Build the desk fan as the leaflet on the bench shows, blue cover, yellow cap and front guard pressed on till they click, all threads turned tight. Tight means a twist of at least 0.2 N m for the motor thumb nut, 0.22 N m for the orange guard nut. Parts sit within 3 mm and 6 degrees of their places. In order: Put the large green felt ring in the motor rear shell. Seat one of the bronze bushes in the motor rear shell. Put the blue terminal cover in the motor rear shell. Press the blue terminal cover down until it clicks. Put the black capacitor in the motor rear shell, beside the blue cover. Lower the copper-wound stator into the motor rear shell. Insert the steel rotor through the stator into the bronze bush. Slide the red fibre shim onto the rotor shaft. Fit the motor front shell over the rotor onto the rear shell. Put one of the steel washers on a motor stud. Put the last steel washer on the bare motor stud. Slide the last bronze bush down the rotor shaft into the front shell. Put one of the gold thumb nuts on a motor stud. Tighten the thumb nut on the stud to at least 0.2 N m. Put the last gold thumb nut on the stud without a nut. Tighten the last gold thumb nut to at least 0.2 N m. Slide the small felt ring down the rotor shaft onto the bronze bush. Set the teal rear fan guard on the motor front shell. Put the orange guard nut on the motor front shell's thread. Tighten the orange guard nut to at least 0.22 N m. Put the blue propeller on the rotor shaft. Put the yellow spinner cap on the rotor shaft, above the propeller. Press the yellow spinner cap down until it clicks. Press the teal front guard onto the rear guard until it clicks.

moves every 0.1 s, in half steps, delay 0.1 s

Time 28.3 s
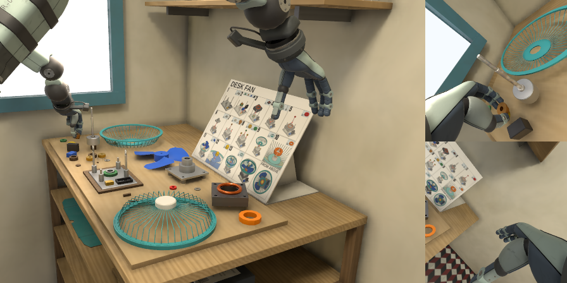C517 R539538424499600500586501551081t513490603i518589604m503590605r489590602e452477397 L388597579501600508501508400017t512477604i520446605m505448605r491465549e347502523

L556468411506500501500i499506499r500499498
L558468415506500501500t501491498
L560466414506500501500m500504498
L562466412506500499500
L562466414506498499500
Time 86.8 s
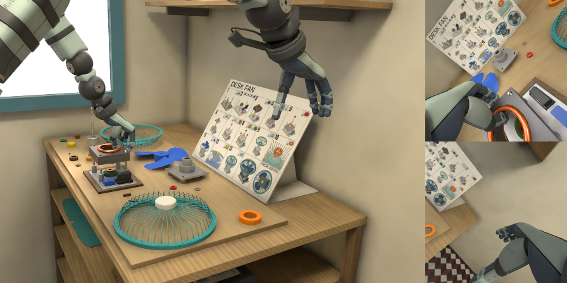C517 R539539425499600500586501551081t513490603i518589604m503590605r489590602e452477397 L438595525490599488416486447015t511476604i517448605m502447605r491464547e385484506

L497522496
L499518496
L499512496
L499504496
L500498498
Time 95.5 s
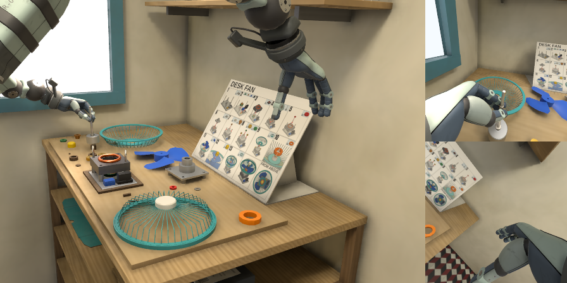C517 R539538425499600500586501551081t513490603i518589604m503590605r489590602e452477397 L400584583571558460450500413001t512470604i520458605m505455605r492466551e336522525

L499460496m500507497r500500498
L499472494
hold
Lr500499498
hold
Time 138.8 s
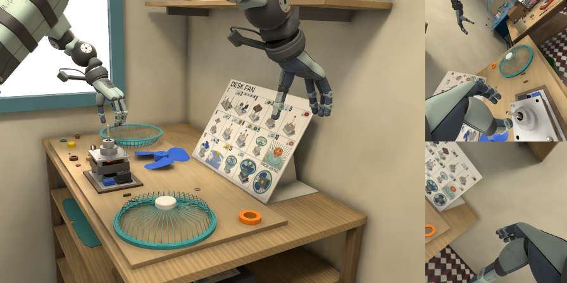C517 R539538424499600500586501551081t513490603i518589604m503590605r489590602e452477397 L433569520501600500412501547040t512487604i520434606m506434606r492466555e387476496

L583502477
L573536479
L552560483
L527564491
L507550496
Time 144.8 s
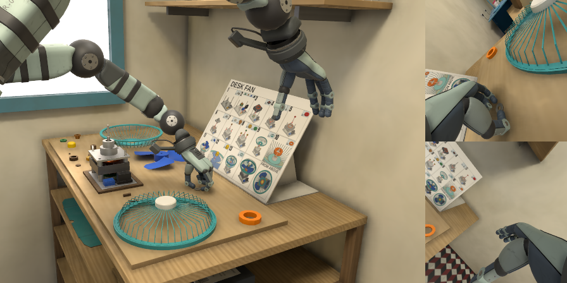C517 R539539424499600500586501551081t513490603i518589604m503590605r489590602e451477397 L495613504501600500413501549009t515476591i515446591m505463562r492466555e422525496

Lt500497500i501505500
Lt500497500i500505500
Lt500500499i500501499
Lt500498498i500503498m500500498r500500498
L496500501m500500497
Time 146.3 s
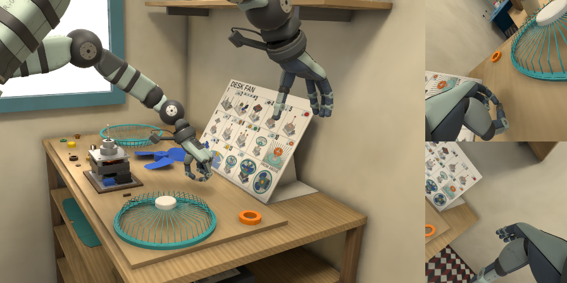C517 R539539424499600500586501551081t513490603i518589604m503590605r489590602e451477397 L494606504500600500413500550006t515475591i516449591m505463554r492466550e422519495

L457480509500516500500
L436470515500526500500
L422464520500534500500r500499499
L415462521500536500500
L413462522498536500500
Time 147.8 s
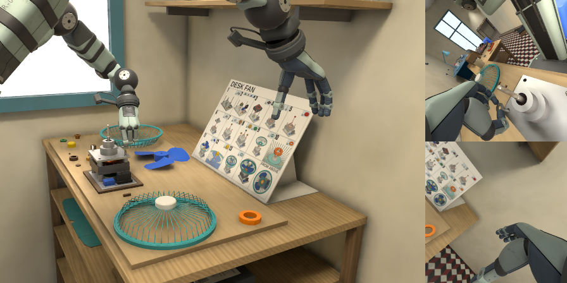C517 R539538424499600500586501551081t513490603i518589604m503590605r489590602e452477397 L443589517500600499473501596006t515475591i516449591m505462554r492464548e405502507

hold
hold
hold
L498498498
hold
L500500498
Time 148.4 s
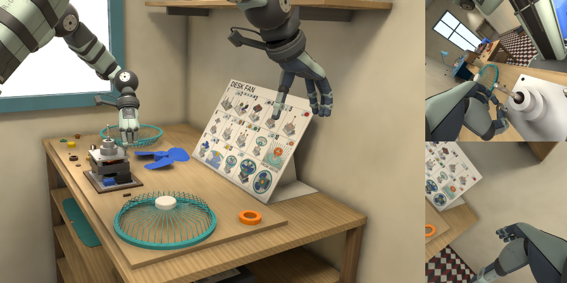C517 R539538424499600500586501551081t513490603i518589604m503590605r489590602e451477397 L443590517500600500474500596006t515475591i516449591m505462554r492464548e405503507

L500502498
L497504496t501495498
L497506496
L498506498
L500504498
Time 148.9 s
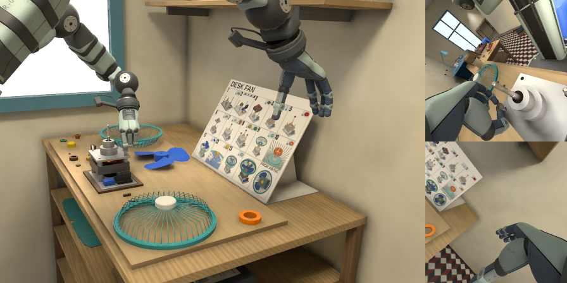C517 R539538424499600500586501551081t513490603i518589604m503590605r489590602e451477397 L443591517500600500474500596006t515475591i516449591m505462554r492464548e405503507

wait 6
L497498496
hold
hold
L500508498
L500514498
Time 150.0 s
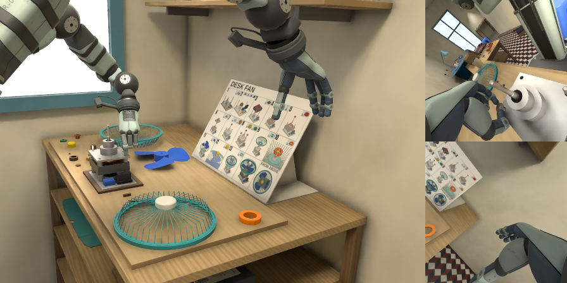C517 R539538424499600500586501551081t513490603i518589604m503590605r489590602e451477397 L443592517500600500474500596006t515475591i516449591m505462554r492464548e406503507

L500514498
L500508498t501497499i500503499
Lt500499500i500501500
L497500496t500501500i500499500
hold
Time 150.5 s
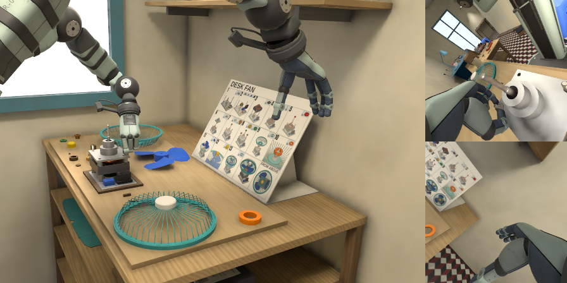C517 R539539424499600500586501551081t513490603i518589604m503590605r489590602e451477397 L443595517500600500474500596006t515475591i516449592m505462554r492464548e406506508

Lt500502500i500498500
Lt499503500i499495500m500501503r500501502
Lt499504500i499494500m500500505r500501504
Lm500500505r500501504
Lm500500504r500501504
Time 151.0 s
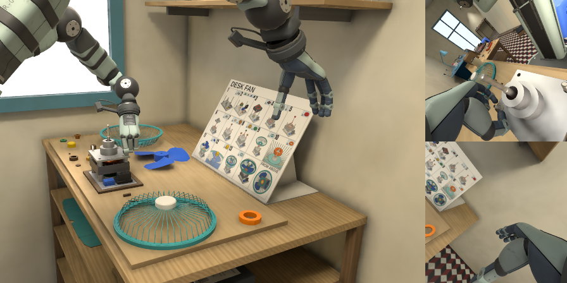C517 R539538424499600500586501551081t513490603i518589604m503590605r489590602e451477397 L443595517500600500474500596011t515478591i515444592m505463557r492465550e406506508

Lm500501503r500501503
Lm500501503r500500503
Lm500500502
hold
hold
L498480498500496498500
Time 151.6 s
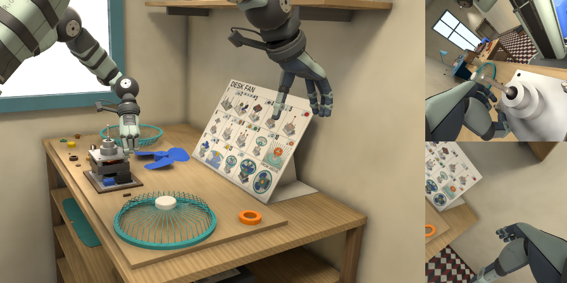C517 R539538424499600500586501551081t513490603i518589604m503590605r489590602e451477397 L443595517500600500474500596014t514479591i515442592m505464562r492466555e406506508

L498464498500490498500t500502500i499498500
L495464503500478500500
L489474508500466502500
L487482515500462500500i500499500
L485486519500460500500
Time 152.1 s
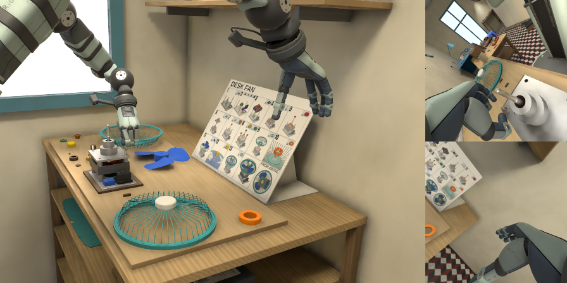C517 R539538424499600500586501551081t513490603i518589604m503590605r489590602e451477397 L442588518500600500459500591016t514481591i514440592m505463562r492466555e403499507

L484490522500460500500
L484492522500462500500
L484496520500462500500
L484496522502460500500
L484496522502460500500
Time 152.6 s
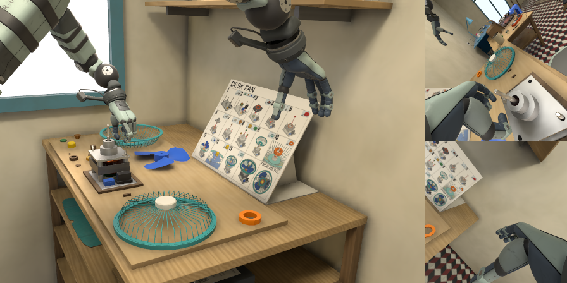C517 R539538424499600500586501551081t513490603i518589604m503590605r489590602e452477397 L438586524500600499429501571017t514481591i514440592m505463562r492466555e398493507

L484498522500462500500
L484500522500462500500
L484500522500460500500
L484498522500460500500
L484498520500462502500
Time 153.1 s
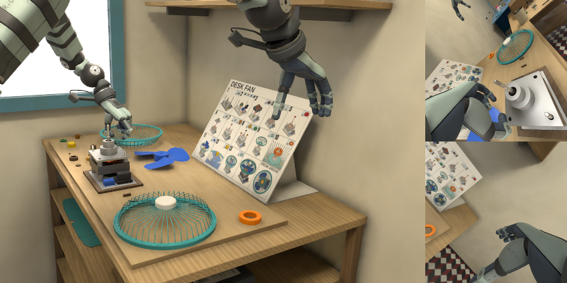C517 R539538424499600500586501551081t513490603i518589604m503590605r489590602e452477397 L434586531500600500409501541017t514481591i514440592m505463562r492466555e393489506

L484498522500462502500
L486498521502462500500
L484498522502460500500
L484498520500460500500
L484498520500462500500
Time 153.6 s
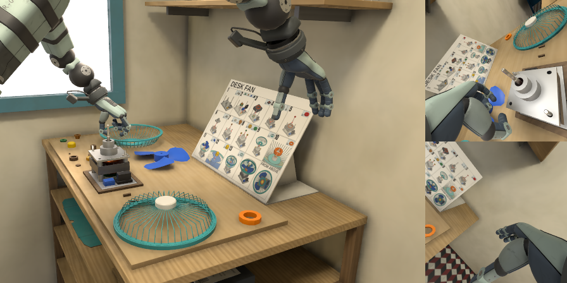C517 R539538424499600500586501551081t513490603i518589604m503590605r489590602e452477397 L430586537500600500400500506017t514481591i514440592m505463562r492466555e390485505

L484498522500462500500
L484500522500460500500
L486500521500460500500
L486500521502462500500
L484502522502462502500
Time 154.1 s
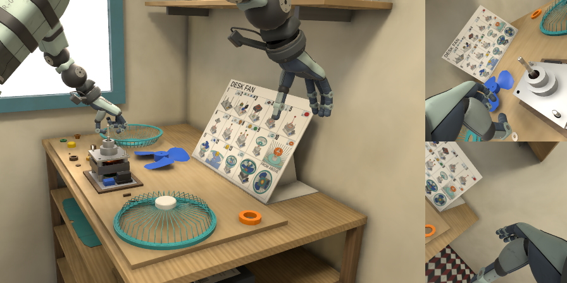C517 R539538424499600500586501551081t513490603i518589604m503590605r489590602e452477397 L426586543500600499405500470017t514481591i514440592m505463562r492466555e390483503

L484504520500460502500
L485506519500460500500
L485508519500462500500
L485512519500462500500
L487516517500462500500
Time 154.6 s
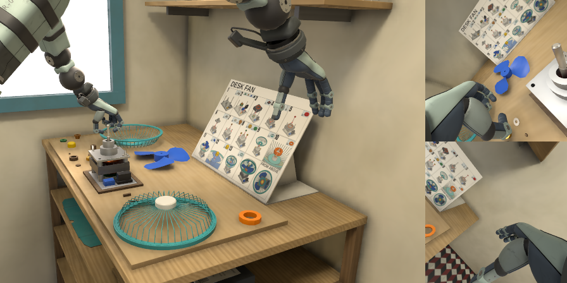C517 R539538424499600500586501551081t513490603i518589604m503590605r489590602e452477397 L423588549500600499422500438017t514481591i514440592m505463562r492466555e392482500

L489518515502460502500
L490520512502460502500
L491522508500460500500
L493524505500462500500
L493524505500462500500
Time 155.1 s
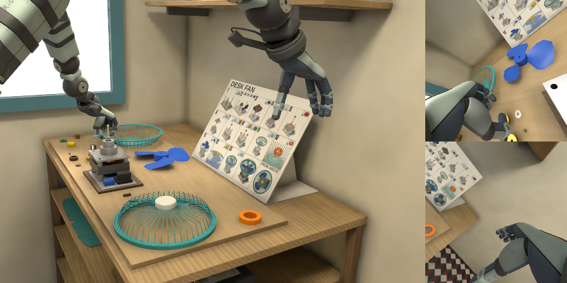C517 R539539424499600500586501551081t513490603i518589604m503590605r489590602e452477397 L420594553500600499449499414017t514481591i514440592m505463562r492466555e399485498

L497524505500460500500
L498526502500460500500
L498526498502460500500
L498526498502462500500
L498528498500468500500
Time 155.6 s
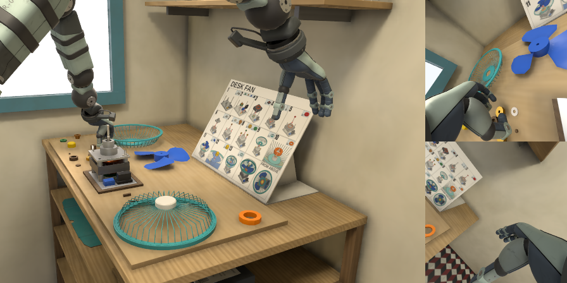C517 R539538424499600500586501551081t513490603i518589604m503590605r489590602e452477397 L419601555500600499483499402017t514481591i514440592m505463562r492466555e408492496

L498528498500476500500
L500518498500486500500
L500506498
hold
hold
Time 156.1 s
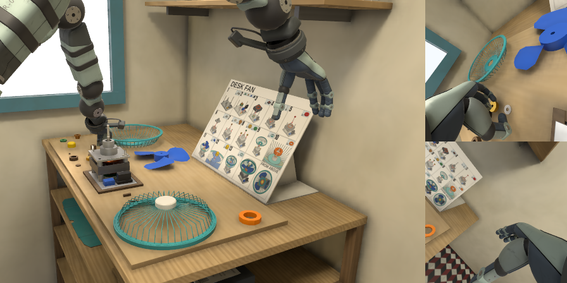C517 R539539424499600500586501551081t513490603i518589604m503590605r489590602e452477397 L419607555500600499501499400017t514481591i514440592m505463562r492466555e412497496

hold
hold
L498498500
hold
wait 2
L500510498
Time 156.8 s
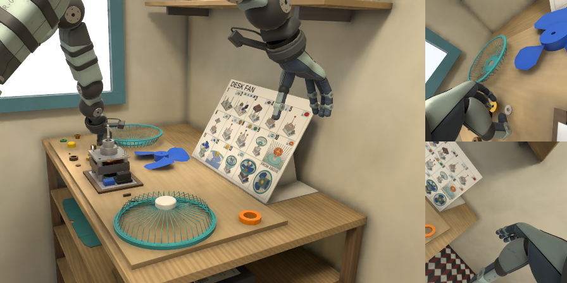C517 R539538424499600500586501551081t513490603i518589604m503590605r489590602e452477397 L419606555500600499501499400017t514481591i514440592m505463562r492466555e412497496

L500522498
L498528498
L498526500
L500520500
L500514498
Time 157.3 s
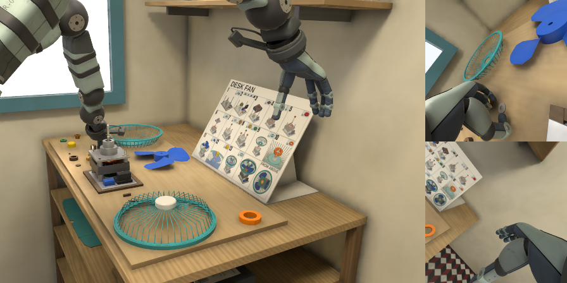C517 R539539424499600500586501551081t513490603i518589604m503590605r489590602e452477397 L419612555500600499501499400017t514481591i514440592m505463562r492466555e414502498

hold
hold
Lt500498500i500501501
Lt500495500i500504501
hold
Li500505500
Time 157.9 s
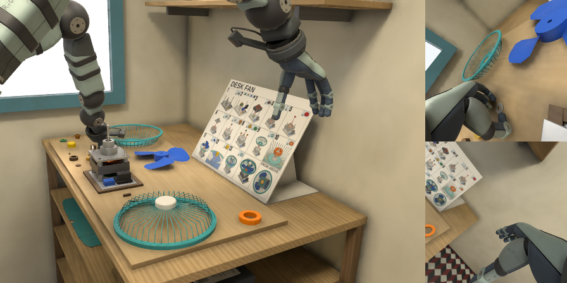C517 R539538424499600500586501551081t513490603i518589604m503590605r489590602e452477397 L419613555500600500501500400015t514479591i514440591m505463562r492466555e414503498

Li500505500
Lt500499500i500505500
Lt500498500i500505500
Lt500498500i500505500
Lt500497500i500505500
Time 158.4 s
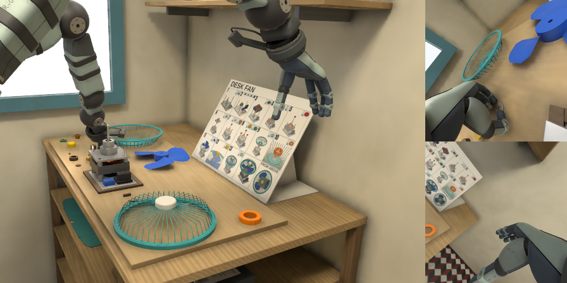C517 R539538424499600500586501551081t513490603i518589604m503590605r489590602e452477397 L419613555500600500501500400008t514475591i515446591m505463562r492466555e414503498

Li500505501
Lt500497500i500505501
Lt500500499i500501499
Lt501498497i501503497m500500497r500500498
hold
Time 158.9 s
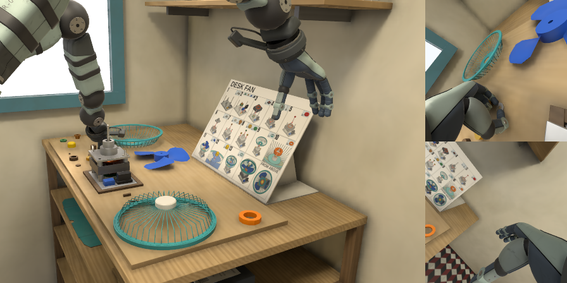C517 R539538424499600500586501551081t513490603i518589604m503590605r489590602e452477397 L419613555500600500501500400005t514474591i515449592m505463562r492466555e414503498

Lt501496499i501505499m500500497r500500497
L499490496t500496499m500500497
L499478496r500500498e504488487
L498466498m500500497r500500498e499478484
L498460498e493472487
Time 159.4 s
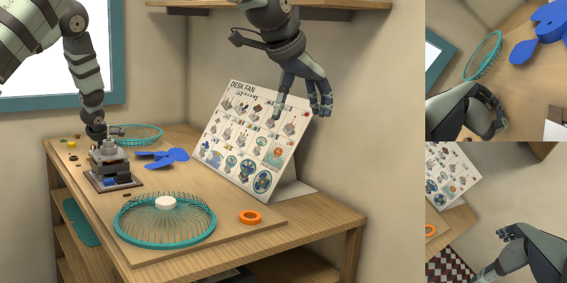C517 R539538424499600500586501551081t513490603i518589604m503590605r489590602e452477397 L419612555500600499501499400005t515474590i515450592m505463558r492466552e414502497

L498470498m500500498r500500498e493480493
hold
hold
Lm500499499r500499499
hold
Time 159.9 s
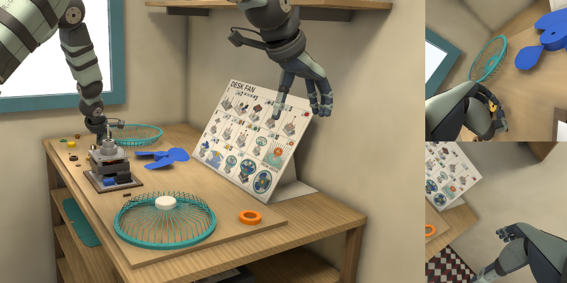C517 R539538424499600500586501551081t513490603i518589604m503590605r489590602e452477397 L419606555500600499501499400005t514474590i515450592m505463555r492466549e413497495

hold
L500478498502514500500
L500456498502528500500
L499442496500536500500
L498440490500538500500
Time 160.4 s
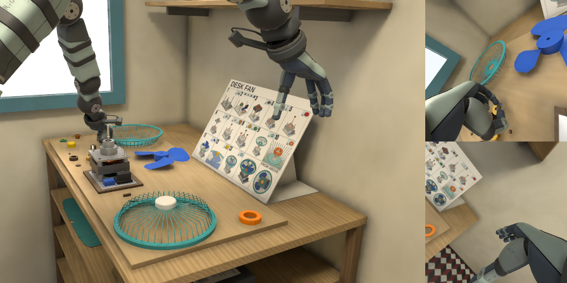C517 R539539424499600500586501551081t513490603i518589604m503590605r489590602e451477397 L419602555500600500491500400006t514474590i515450592m505462554r492465549e411494494

L496444482500538500500
L496448472500538500500
L498456460500538498500
L496464452500538498500
L495476446500538500500
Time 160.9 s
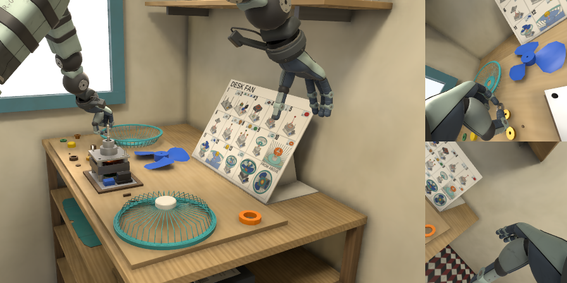C517 R539538424499600500586501551081t513490603i518589604m503590605r489590602e452477397 L419588549500600500457500409006t514474590i515450592m505462554r492465549e400480491

L496484442500540500500
L496490438498540500500
L496494440500538500500
L496502440500538500500
L495510444500538500500
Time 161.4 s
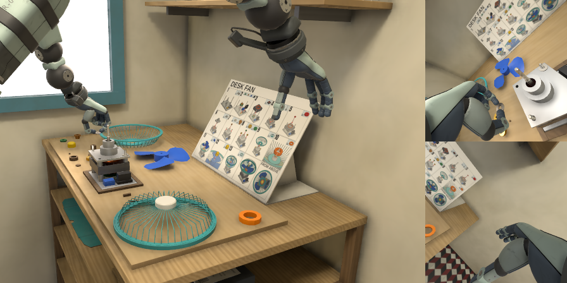C517 R539538424499600500586501551081t513490603i518589604m503590605r489590602e452477397 L418584534500600500429500430006t514474590i515450592m505462554r492465549e391474490

L496524460500532500500
L497534476500522500500
L498526490500512500500
hold
hold
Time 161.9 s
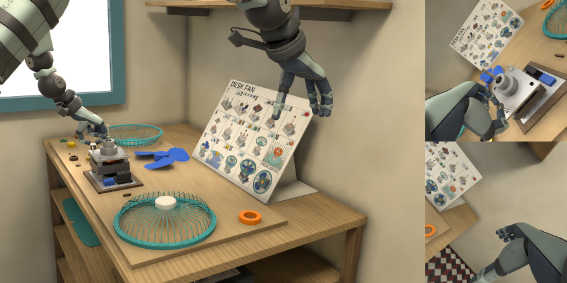C517 R539538424499600500586501551081t513490603i518589604m503590605r489590602e452477397 L418590525500600500414500449006t514474590i515450592m505462554r492465549e387477497

L497498496
Lt501496499i501505497r500499499
hold
L497500496
L497502496
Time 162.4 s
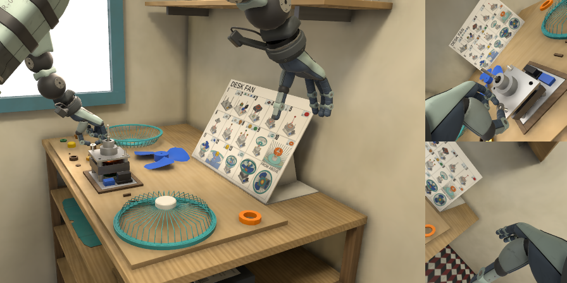C517 R539538424499600500586501551081t513490603i518589604m503590605r489590602e452477397 L418590525500600500414501449006t515475591i516450592m505462554r492464548e387477497

L497504496
L498504498
L498506498
hold
hold
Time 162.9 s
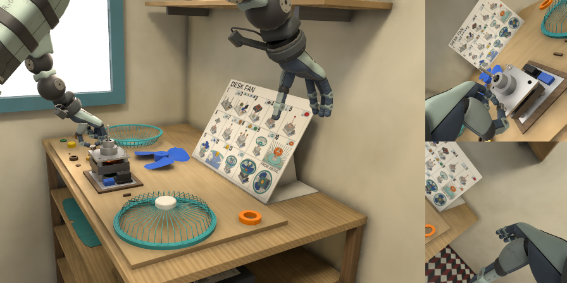C517 R539538424499600500586501551081t513490603i518589604m503590605r489590602e452477397 L418591525500600500414501449006t515475591i516450591m505462554r492464548e387478498

hold
hold
hold
L498506498
L498512500
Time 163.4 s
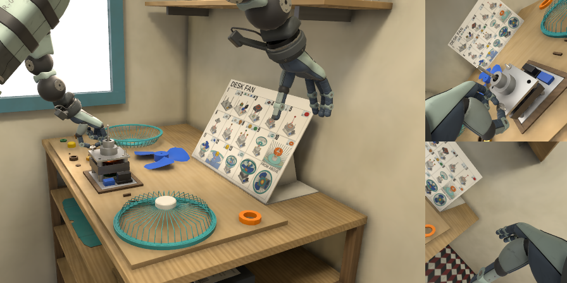C517 R539538424499600500586501551081t513490603i518589604m503590605r489590602e452477397 L418592525500600500414500449006t515475591i516450591m505462554r492464548e387478499

L498512500
L500508498t500496499i500503499
Lt500499500i500501500
L500500498t500501500i500499500
hold
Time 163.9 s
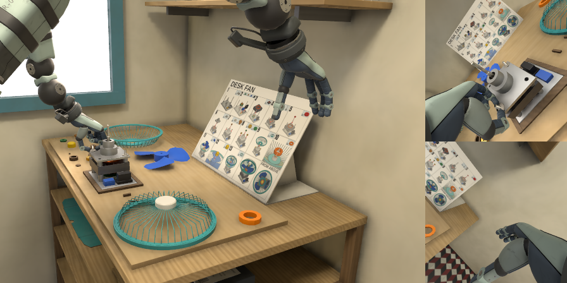C517 R539538424499600500586501551081t513490603i518589604m503590605r489590602e452477397 L418594525500600500414500449006t515475591i515450592m505462554r492464548e388480501

Lt500502500i500498500
Lt499503500i499495500m500501503r500501503
L498498498t499504499i499493500m500500505r500501504
Lm500500505r500501505
Lm500500505r500501504
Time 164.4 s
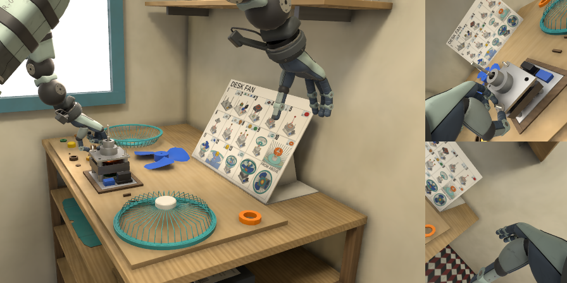C517 R539538424499600500586501551081t513490603i518589604m503590605r489590602e452477397 L418594525500600500414501449011t514478591i515445591m505463557r492465550e388480501

Lr500501503
Lr500501502
hold
Lr500500501
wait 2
L498482500
